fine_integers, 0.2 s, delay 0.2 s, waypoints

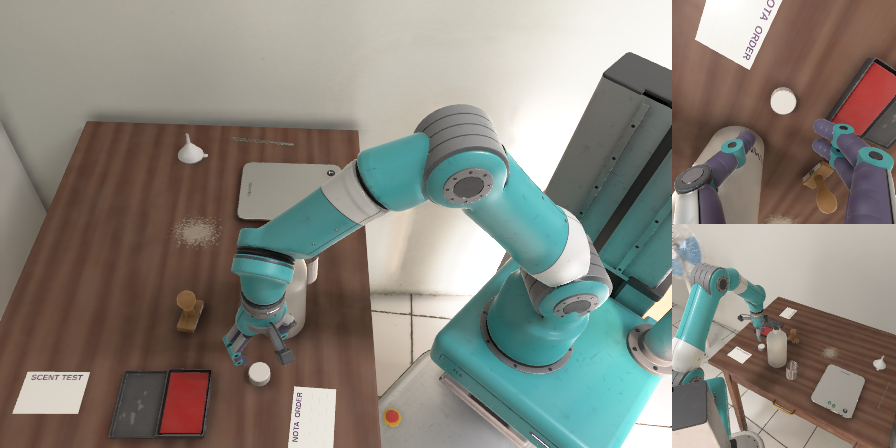R 377 -282 102, 6 -5 -100, 96 -27 7, 49, tips 0 -32 122, 10 31 123, -10 31 123. Camera 623 54 873, -50 -42 -76, -69 72 6
37659,-28167,10172,24458,18520,248,4851,0,-3180,12207,967,3111,12283,-967,3110,12283

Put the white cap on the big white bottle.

37682,-28157,6945,24301,19772,30,4874,0,-3181,12214,967,3142,12286,-967,3142,12286
